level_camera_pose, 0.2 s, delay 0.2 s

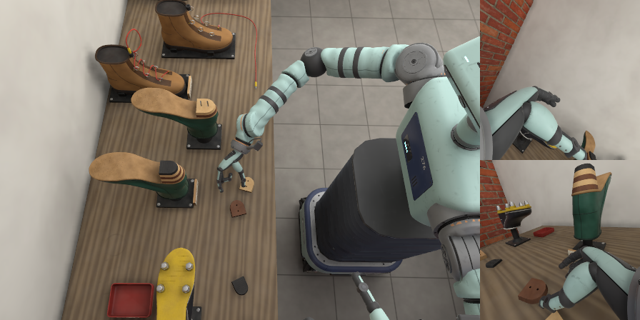R -23 1001 336, 20 59 -78, -97 0 -24, 39, tips 13 4 105, 12 75 105, 6 37 62. L 144 543 2, -62 18 76, 77 -2 64, 81, tips 13 10 103, 18 -89 104, 3 -89 105. Camera 1052, 0 92 39, 100 0 0
R494750334520559422403500476039t500500500i500500500m500500500 L536636250438518576577498564081t500500500i500500500m500500500

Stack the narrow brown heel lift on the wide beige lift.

R495752332520559422403500475039
